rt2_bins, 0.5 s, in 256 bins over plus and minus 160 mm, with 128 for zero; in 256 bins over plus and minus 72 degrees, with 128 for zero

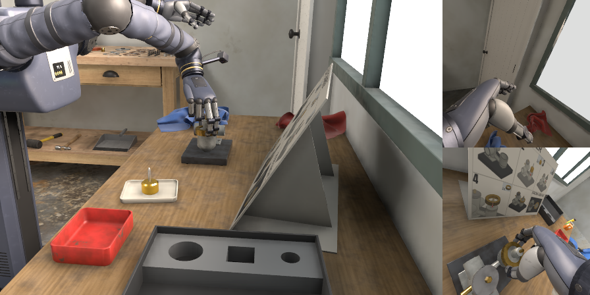R 552 -82 90, 0 0 -100, 52 -86 0, 52, tips 15 14 124, 23 81 125, 6 80 125, -10 40 61, -21 39 55. L 489 242 347, 86 -15 -50, -30 -93 -23, 96, tips 15 12 123, 21 -106 124, 4 -106 125, -13 -107 122, -28 -104 102. Base. Camera 719 -1099 396, -12 94 -33, 99 13 1

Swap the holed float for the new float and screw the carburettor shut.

0 128 129 128 128 128 231 154 128 120 129 129 132 128 128 132 129 128 129 126 128 128 126 128 128 128 128 128 128 0 128 128 128 128 128 128 128 128 128 128 128 128 128 128 128 128 128 128
